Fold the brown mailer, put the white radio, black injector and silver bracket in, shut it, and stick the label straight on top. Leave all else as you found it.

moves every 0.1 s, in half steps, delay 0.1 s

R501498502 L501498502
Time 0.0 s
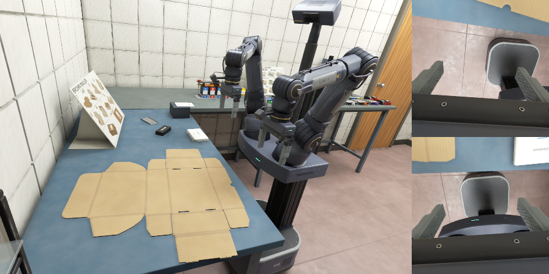C525 R533581494500600500463500593110e562511566 L565591420500600500463500593110e633512453

R501494502 L501494502
R502482504e500484500 L501482502e500484500
R502466504e500466500 L502466504e500466500
R501452502e500456500 L502452504e500456500
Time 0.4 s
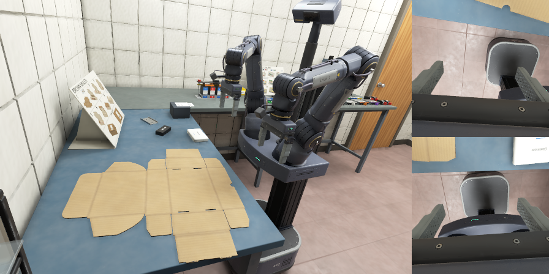C525 R533577494500600500463500593110e562507566 L565587420500600500463500593110e633509453

R501448502e500456500 L502446504e503456501
R503450501e500458500 L501448502e500458500
R504458503e500458500 L503456501e500458500
R502456504e500458500 L501456502e500458500
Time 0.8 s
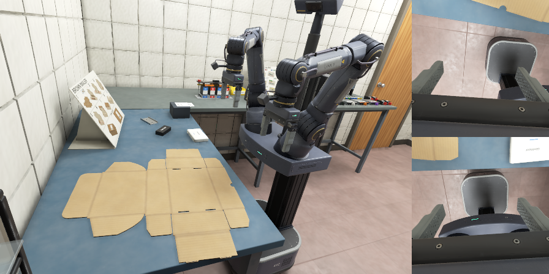C525 R533568494500600500463500593110e562500566 L565577420500600500463500593110e633502453

R501458502e500458500 L501458502e500458500
R501456502e500458500 L501458502e500458500
R501464502e499458498 L501462502e497458499
R502476504e499464498 L502476504e496464497
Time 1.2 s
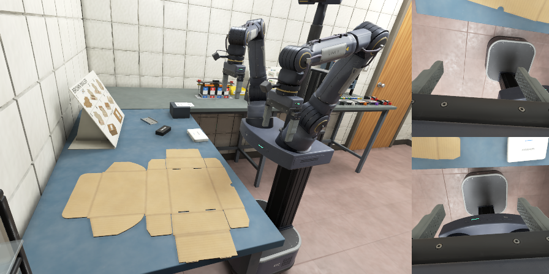C525 R533558494500600500463500593110e562489566 L565568420500600500463500593110e633490453

hold
hold
L501498502
hold
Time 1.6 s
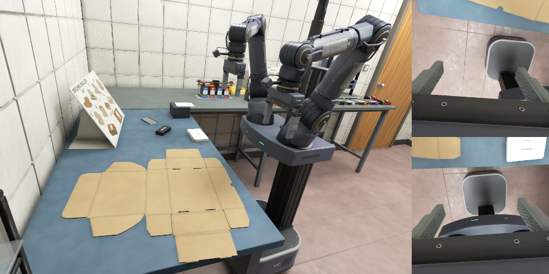C525 R533557494500600500463500593110e562487565 L565567420500600500463500593110e633488453

hold
R469522528 L465524510
R437548554 L428552517
R419560567 L408566520
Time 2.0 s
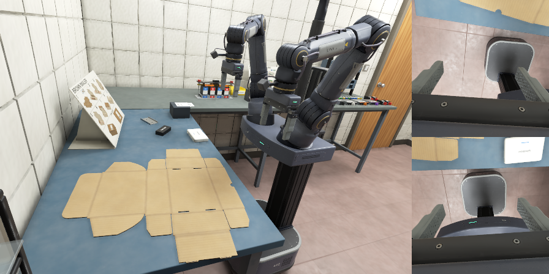C525 R526562499500600500463500593110e560487568 L557572421500600500463500593110e626489449

R422556564 L409562519
R426556564 L412562520
R426558564 L414562519e404526479
R426556564 L414562519
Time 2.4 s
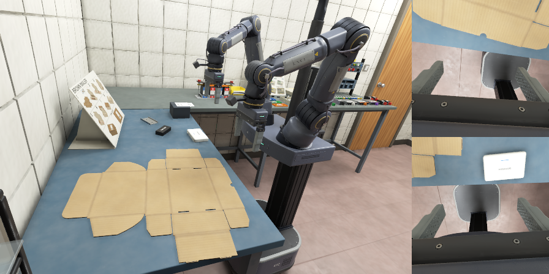C525 R510575512500600500463500593110e555489570 L538586425500600500463500593110e606494443

R425556565 L418558519
R423556566 L448538512
R424556563 L482512504
R426556564
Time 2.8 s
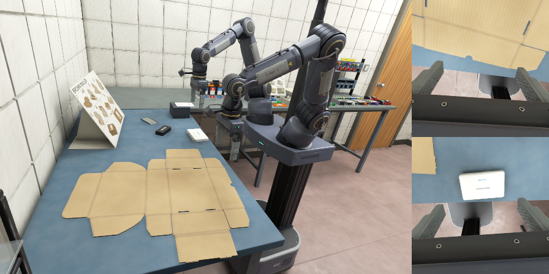C525 R495586524501600500463500593110e549491571 L526595427500600500463500593110e594498441

R433552559498500501500
R457532536
R485512514
hold
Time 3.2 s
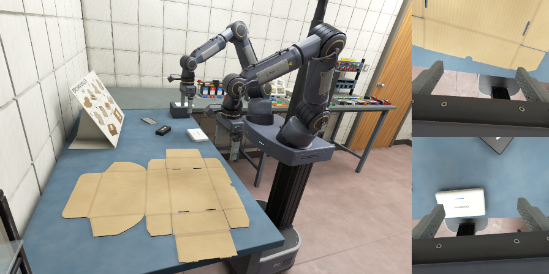C525 R483595534501600499463501593110e540496571 L526595427500600500463500593110e594498441

R504496500501500502500
hold
hold
hold
L503496501
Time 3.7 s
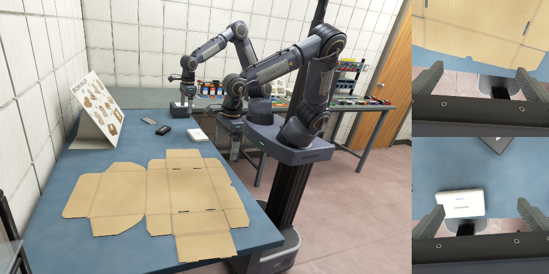C525 R484595534500600500463500593110e540496571 L527595427500600500463500593110e594498441

R503496501 L504496503
hold
hold
hold
B501502499
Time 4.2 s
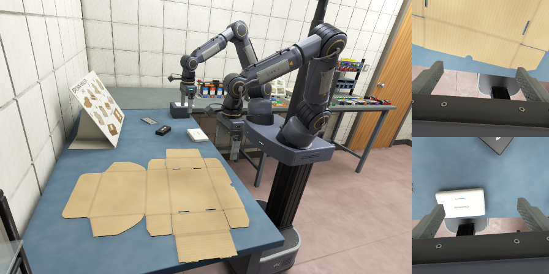C525 R484594534500600500463500593110e541496571 L527594427500600500463500593110e595498442

B503510497
B505520494
B508531491
R505498496 B511540488
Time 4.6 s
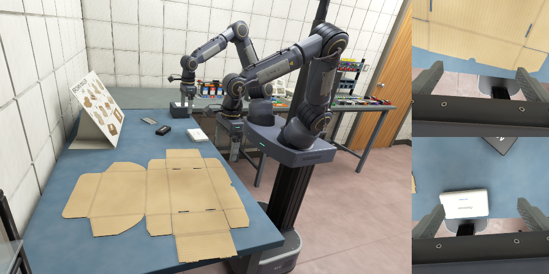C525 R484595530500600500464500593110e541496568 L526594423500600500464500593110e594498438

B514549484
B515555483
B517561481
B518564480
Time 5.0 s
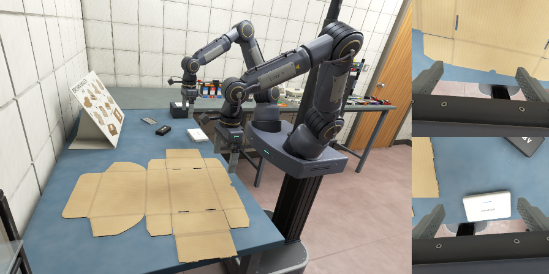C525 R487595511500600500469500595110e546496545 L523594402500600500469500595110e591498412

B518565479
B518564480
B518563481
B516558482
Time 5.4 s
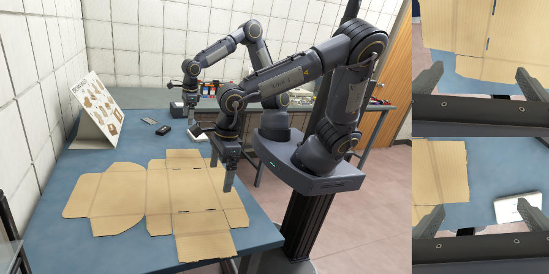C525 R489594490500600500475500597110e550496520 L518594379500600500475500597110e587498385

B514553484
B512546486
B510537489
B507526492
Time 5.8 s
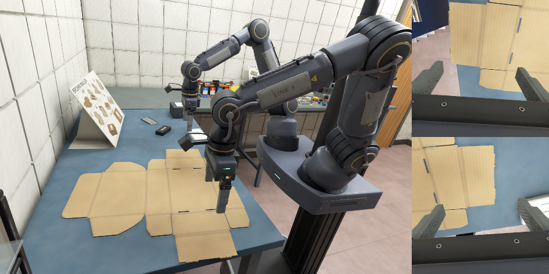C525 R489594475500600500479500598110e552496503 L514595363500600501479499598110e583498366

B505516495
hold
hold
hold
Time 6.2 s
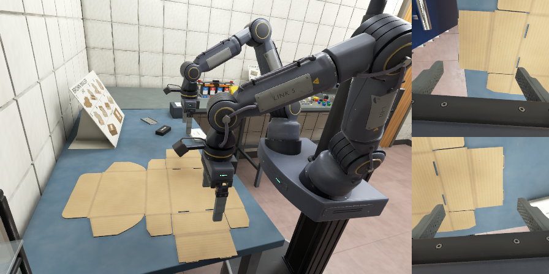C525 R489595473500600500480500598110e552496500 L512594360500600500480500598110e582498362

hold
hold
hold
hold
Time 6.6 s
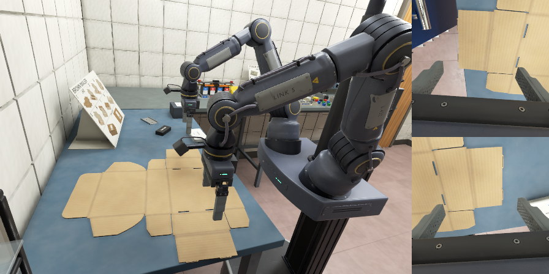C525 R489594472500600500480500598110e552496499 L512594360500600500480500598110e582498362

R499546507498500501500 L503546496503500501500
R496594511496500500500 L503594492
R494614512495500498500 L501614488504500500500
R495600509 L500602491504500500500
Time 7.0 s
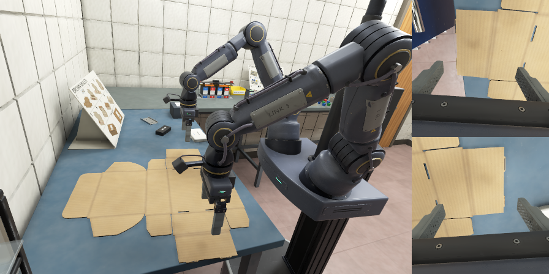C525 R488607474500600498480502598110e547499499 L513607359500600502480498598110e578501361

R501584506498498501500 L504584494503498501500
R502570504498498501500 L505572497
R501556502 L503556501501500502500
R502546499 L501546502
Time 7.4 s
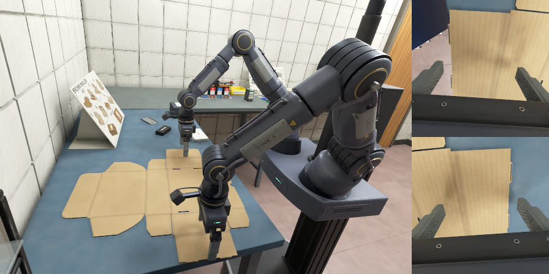C525 R488626475501600496479504598110e536509497 L513626358500600504479496598110e567511357

R503526501 L501526502
R503508501
hold
hold
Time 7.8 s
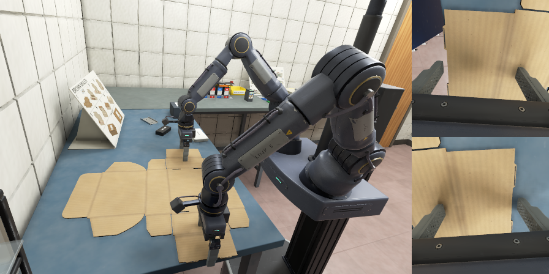C525 R488629475500600498479502598110e534510495 L513629358499600505479495598110e566513356

R502504499 L501502502
R503502496 L500500504
R505502487 L498498514
R506502480 L497498521
R507502481 L497500517
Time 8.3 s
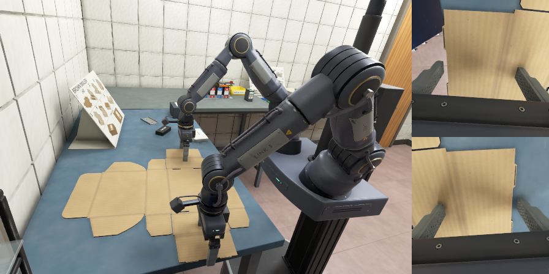C525 R488629474500600498479502598110e534510494 L512629359499600505479495598110e565512357

R506500488 L500498509
R505492491 L501490506
R505482491498500501500 L501480506497500499500
R505474491505500502500 L500474509493500499500
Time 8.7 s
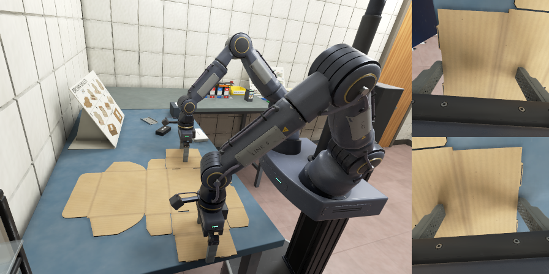C525 R488628473500600498479502598110e535509494 L512628360499600503479497598110e566511358

R504474489512500503500 L501476511486500498500
R505478487521500503500 L499480512478500495500
R506484484527500505500 L498482514471500494500
R506486484530500508500 L497484517468502493500
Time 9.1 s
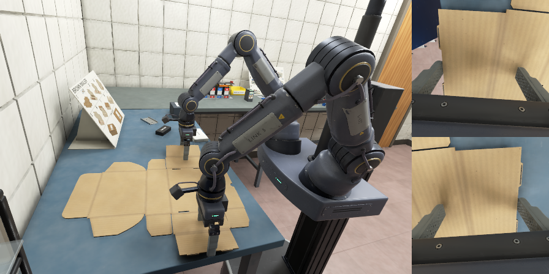C525 R488624472498600508479492597110e538507488 L512624360502600492479508597110e565508365

R505486482533500509500 L498486519465502492500
R505488482533500509500 L498490519468500493500
R505492482532500507500 L496490520469500495500
R505492482530500508500 L497492517469500495500
